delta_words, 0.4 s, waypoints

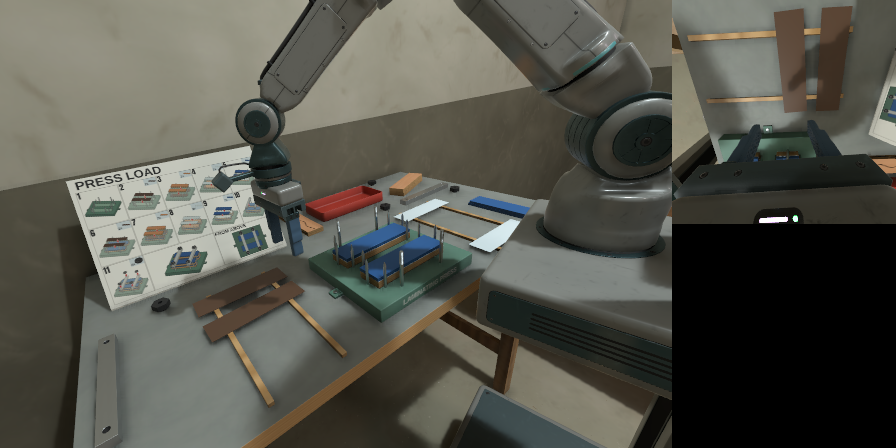R -123 269 524, 2 100 0, -62 1 78, 66. Base. Camera 404, -4 42 91, 99 10 0

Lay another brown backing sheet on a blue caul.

R left 62 down 44 near 16 ccw 1 tipleft 1 B500500500
